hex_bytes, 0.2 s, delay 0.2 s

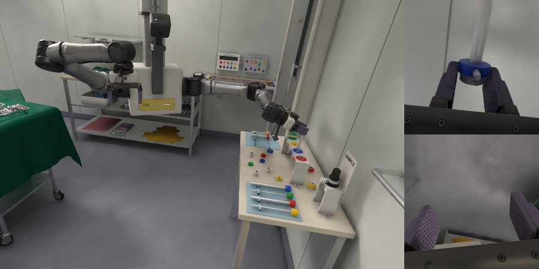R -272 280 850, 0 100 0, -94 0 -33, 94. L 516 419 1011, 92 36 -15, 16 0 99, 36. Base. Camera 1464, 3 43 90, 100 -7 0

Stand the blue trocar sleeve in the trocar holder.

8008008008008008000009647FE88F800800800FFB800800800
